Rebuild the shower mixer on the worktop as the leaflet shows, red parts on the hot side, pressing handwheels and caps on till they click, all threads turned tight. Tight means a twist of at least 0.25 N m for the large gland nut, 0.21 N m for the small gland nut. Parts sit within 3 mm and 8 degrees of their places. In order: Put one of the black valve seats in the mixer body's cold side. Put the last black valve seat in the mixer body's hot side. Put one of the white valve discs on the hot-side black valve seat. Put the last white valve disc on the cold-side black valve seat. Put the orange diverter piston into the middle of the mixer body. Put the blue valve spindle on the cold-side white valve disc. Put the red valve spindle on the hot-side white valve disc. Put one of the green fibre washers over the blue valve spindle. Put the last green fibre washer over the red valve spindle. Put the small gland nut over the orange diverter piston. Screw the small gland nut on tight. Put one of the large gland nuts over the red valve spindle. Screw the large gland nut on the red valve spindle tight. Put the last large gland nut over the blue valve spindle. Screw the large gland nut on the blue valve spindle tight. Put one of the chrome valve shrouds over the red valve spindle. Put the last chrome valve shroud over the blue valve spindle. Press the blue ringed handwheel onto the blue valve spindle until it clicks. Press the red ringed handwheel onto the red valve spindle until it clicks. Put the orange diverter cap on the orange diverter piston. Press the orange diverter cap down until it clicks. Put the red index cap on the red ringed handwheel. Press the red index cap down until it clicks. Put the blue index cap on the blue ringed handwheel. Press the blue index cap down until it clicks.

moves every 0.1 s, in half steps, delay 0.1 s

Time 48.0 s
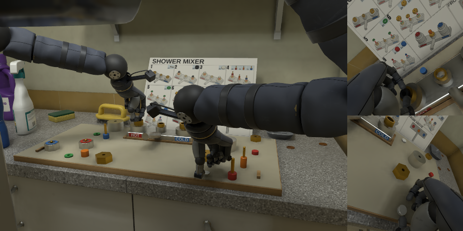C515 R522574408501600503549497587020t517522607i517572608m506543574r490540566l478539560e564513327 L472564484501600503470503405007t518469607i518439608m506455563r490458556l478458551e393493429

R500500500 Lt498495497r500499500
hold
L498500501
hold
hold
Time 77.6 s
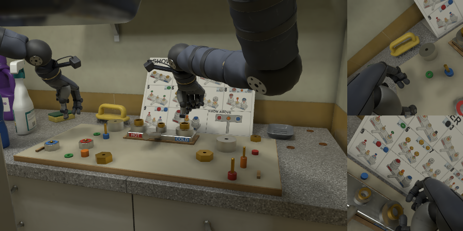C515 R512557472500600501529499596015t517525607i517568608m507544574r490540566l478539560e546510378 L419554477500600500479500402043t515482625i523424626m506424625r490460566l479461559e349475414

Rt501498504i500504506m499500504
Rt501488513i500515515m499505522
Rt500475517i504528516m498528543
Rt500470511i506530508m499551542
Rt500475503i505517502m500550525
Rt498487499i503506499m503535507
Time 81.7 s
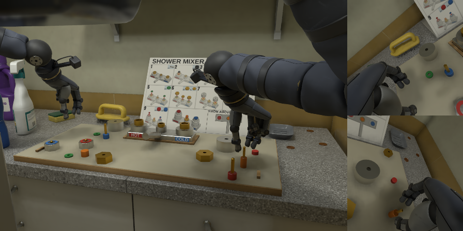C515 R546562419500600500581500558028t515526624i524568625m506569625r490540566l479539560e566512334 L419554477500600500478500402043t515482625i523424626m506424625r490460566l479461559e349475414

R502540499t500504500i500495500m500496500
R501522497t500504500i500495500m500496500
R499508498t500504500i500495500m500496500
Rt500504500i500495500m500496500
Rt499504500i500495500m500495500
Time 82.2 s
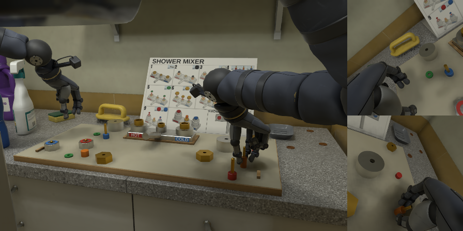C515 R546569419501600500581499558015t516532624i524560626m506563625r490540566l479539560e564514333 L419554477500600500479500402043t515482625i523424626m506424625r490460566l479461559e349475414

Rt499505500i500494500m500495500
Rt500500499i500500499m500495500
R500498500t500499499m500495500
R500488500500498500500t501506499i499496499m500499500
R498476505500492500500t501513497i499492499m500499498r500500498l500501498
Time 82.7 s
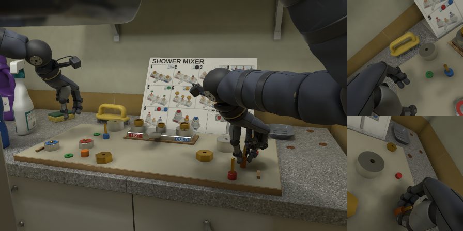C515 R546569419501600500581499558011t515532624i524558625m506557626r490540566l479539560e564514333 L419554477500600500479500402043t515482625i523424626m506424625r490460566l479461559e349475414

R487466517500484500500i499493499r500500497l501500497
R470460531500476500500i498493498m500496498l501500497
R450468553498474501500t502511497i498492497r500500497l501500497
R433478571498474501500m499495498r500500497
R426482580500474500500t503512497l500500498e467514577
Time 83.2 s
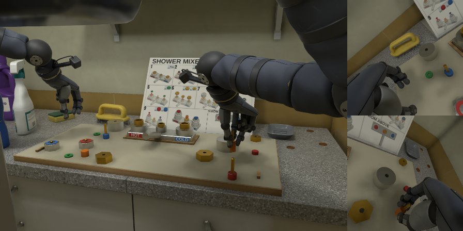C515 R538560428500600500569500572008t514535624i524557626m507558625r491540562l480539556e565513339 L419554477500600500478500402043t515482625i523424626m506424625r490460566l479461559e349475414

R424484581501472502500r499500497l500500498e468508579
R426484580501472502500t503513496i498492497m500495498l500500498e463504576
R427484578502474499500t503514495i498491497r500501497l500501498e458500576
R425484578502474499500t503515495m500494498
R426486580501474502500i497490496r500501498l500501499
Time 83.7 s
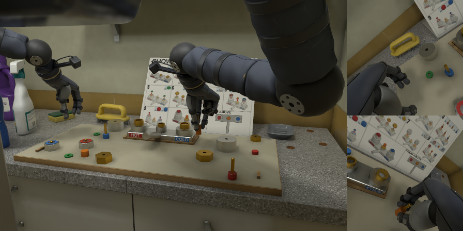C515 R518556450501600500549499587007t514535624i525557626m506558625r490541558l479540553e554515361 L419554477500600500479500402043t515482625i523424626m506424625r490460566l479461559e349475414

R426484580501474502500m500494497r499501499l500501499
R427484578501474502500r499501499
R432486572500474500500
R440492565502472499500
R454500550503474501500r500501499l500501499
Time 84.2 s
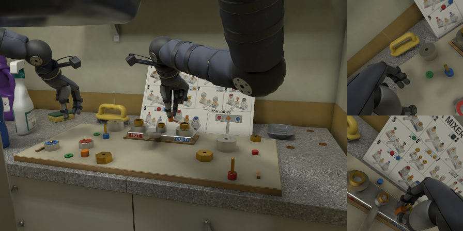C515 R498552471501600500525500597007t514535624i524557626m506557625r490542557l478541551e540511380 L419554477500600500479500402043t515482625i523424626m506424625r490460566l479461559e349475414

R467510534501476502500
R485514518501482502500e498488513
R498510505503490501500
hold
hold
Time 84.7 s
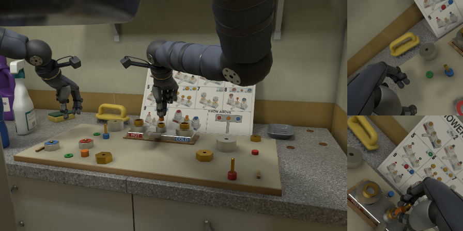C515 R492555478500600501509499600007t514535624i524557626m506557625r490542556l478542551e537508387 L419554477500600500479500402043t515482625i523424626m506424625r490460566l479461559e349475414

hold
hold
R498502501
R498506501497500499500
R499510498
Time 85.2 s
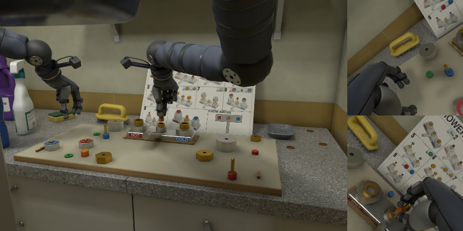C515 R492555478500600501509499600007t514535624i524557626m506557625r490542556l478542551e537508387 L419554477500600500478500402043t515482625i523424626m506424625r490460566l479461559e349475414

R499514498
R500520500
R500520500
R502516499
R502510499
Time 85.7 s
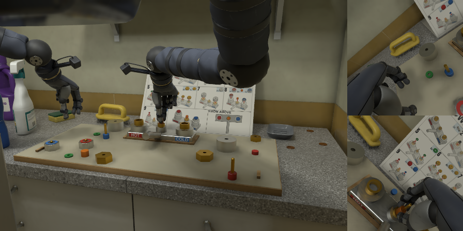C515 R492560478500600500509500600007t514535624i524557626m506557625r490542556l478542551e535508387 L419554477500600500479500402043t515482625i523424626m506424625r490460566l479461559e349475414

hold
R499502498i498489496m500495498r500501500
hold
hold
R500502500t502511497i498492497m500496499
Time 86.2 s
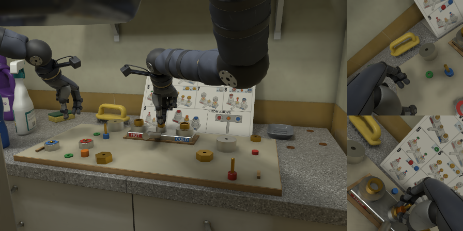C515 R492560478500600500509500600007t514535624i525557626m506557625r490543556l478542551e535509386 L419554477500600500479500402043t515482625i523424626m506424625r490460566l479461559e349475414

R500504500t501504499i499497499m500499499
Rt500499500i500501500m500501500
Rt500498500i500503500m500503500
Rt500498500i500504500m500504501
R500500500t500497500i500504500m500505501 L503500501
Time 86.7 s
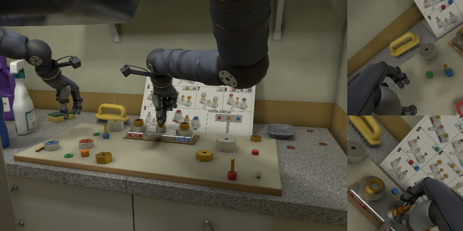C515 R492561478500600500509500600011t514532625i525559626m506558624r490543556l478542551e535509386 L419554477500600500478500402043t515482625i523424626m506424625r490460566l479461559e349475414

R500486500500504500500t500489499i499512499m500515501r500498503l500498504 L515500501500502500500
R502468499500508500500t501486500i499515500m500522501r500499503l500499503 L530502502500504500500
R508446491500514500500m500513500r500498506l501498505 L551504502500506500500
R516434478500520500500m500504500r500499504l501499503 L569504504500510500500
R530452452500522500500t500499500l500500502 L582504504500512500500e552520535
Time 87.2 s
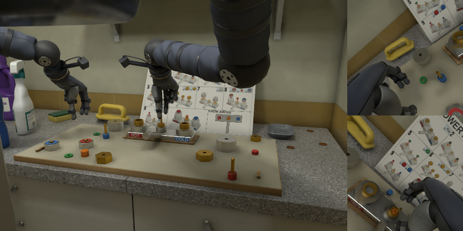C515 R493552477500600500517500599043t515518625i524575626m506578625r490541561l478540555e535508386 L427554477500600500475500403043t515482625i523424626m506424625r490460566l479461559e353478417

R544480426500522500500m500498500r500500502l500500502e545520453 L586508505500510500500e559520537
R553500414500524500500m500499500r500500502e551524438 L573514503500510500500
R554508412500524500500r500500502e547522433 L551520502500510500500
R552512410497522499500r500500502l500500502 L523518500500508500500
R552512410497522499500 L506512498
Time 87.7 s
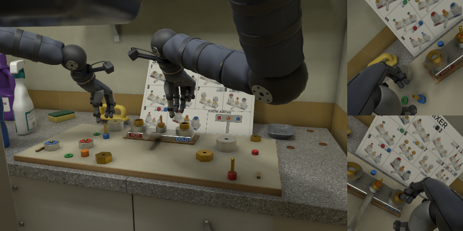C515 R505549456500600501538499592043t515518625i524576626m506576625r490541564l478540558e546513373 L446558478500600500465500406043t515482625i523424626m506424625r490460566l479461559e366483424

R552512410500524500500l501500501
R552512410500524500500r500499501
R554512412497522499500
R554514412497522499500 L500500500
R553514412498524501500e538490426
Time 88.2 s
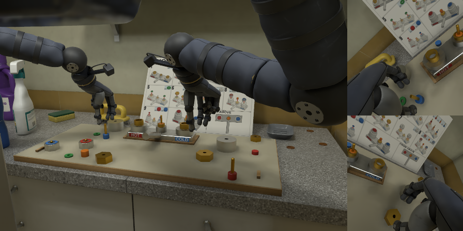C515 R520552432500600500557500582043t515518625i524576626m506576625r490540566l479540559e557517352 L446559478500600500464500407043t515482625i523424626m506424625r490460566l479461559e367484424

R551512413500524500500
R551512415499522498500
R549514416497522499500
R540518431498524501500
R529524454500522500500
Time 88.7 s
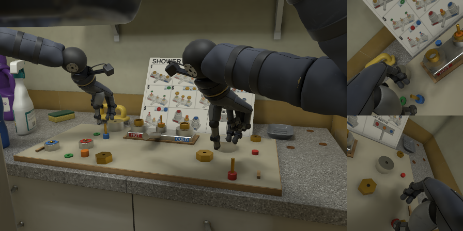C515 R533555408500600500574500568043t515518625i524576626m506576625r490540566l479540559e566512331 L446559478500600500465500407043t515482625i523424626m506424625r490460566l479461559e367484424

R515520476499516498500
R504514492499508498500
hold
hold
hold
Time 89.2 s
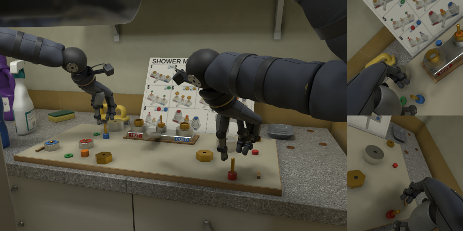C515 R536559404500600500580500560043t515518625i524576626m506576625r490540566l479540559e566512325 L446559478500600500465500407043t515482625i523424626m506424625r490460566l479461559e367484424

L502508499t500496500i500505500m500504500
L502518499t500495500i500506500m500505500
L499532498500502500500t500495500i500506500m500505500
L498544501t500495500i500506500m500505500
L500544500t500495500i500506500m500505500
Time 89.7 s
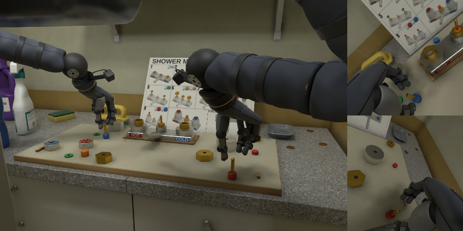C515 R536559404500600500580500560043t515518625i524576626m506576625r490540566l479540559e566512325 L446564478500600500464500407032t515477625i523431626m506430625r490460566l479461559e368486424

L499538498t500495500i500506500m500505500
L500524500t500495500i500506500m500505500
L500514500t500495500i500506500m500505500
Lt500495500i500506500m500505500
L500502500t500499500i500502500m500505500
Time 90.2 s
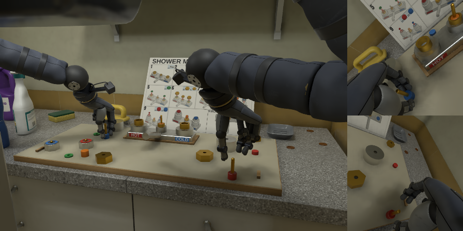C515 R536559404500600500580500560043t515518625i524576626m506576625r490540566l479540559e566512325 L446572478500600500464500407016t515470625i524440626m506438625r490460566l479461559e371490423

Li500501499m500506499
Lt501492498i499505498m500502499
Lt501486496i499507498m500503498r500500497l500500498
L499498498
L500488500500502500500i499507498m500504498r500500497l501500497
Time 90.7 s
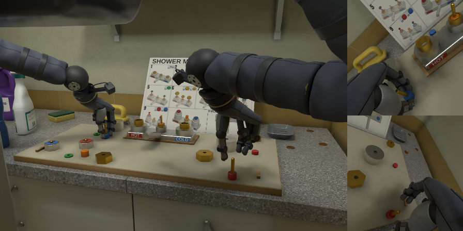C515 R536559404500600500580500560043t515518625i524576626m506576625r490540566l479540559e566512325 L446572478500600500464500407014t515469625i524441626m506440625r490460565l479461558e371490423

L500476500500504500500r500500497
L504456501502508499500r500500497l501500498e487472511
L510442499500510500500r500500497l500500498
L537436498500512500500
L568440494500514500500r500500497l500500498
